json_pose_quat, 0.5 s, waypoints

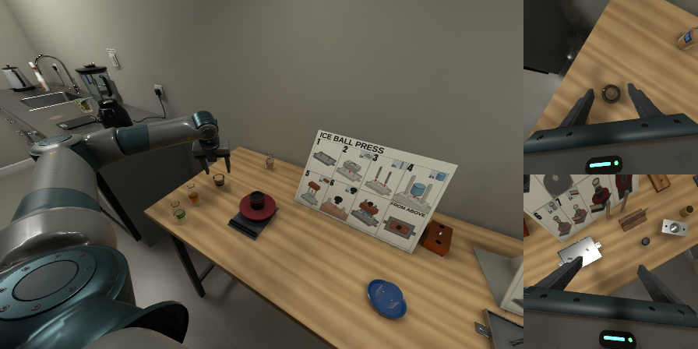R 427 -504 212, 28 -20 -94, -59 -81 0, 128. L 575 563 94, 28 22 -93, 63 -77 1, 78. Base. Head 33 38. Camera 126 47 579, 66 43 -61, 54 -84 0
{"right": {"position": [0.427, -0.504, 0.212], "rotation": [0.053, 0.935, -0.307, 0.167], "gripper": 0.128}, "left": {"position": [0.575, 0.563, 0.094], "rotation": [0.059, -0.926, -0.332, -0.171], "gripper": 0.078}, "base": [0.000, 0.000, 0.000], "head": [0.576, 0.656]}

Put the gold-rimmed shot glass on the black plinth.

{"right": {"rotation": [0.054, 0.935, -0.307, 0.166]}, "left": {"position": [0.575, 0.565, 0.048], "rotation": [0.062, -0.926, -0.331, -0.170]}}
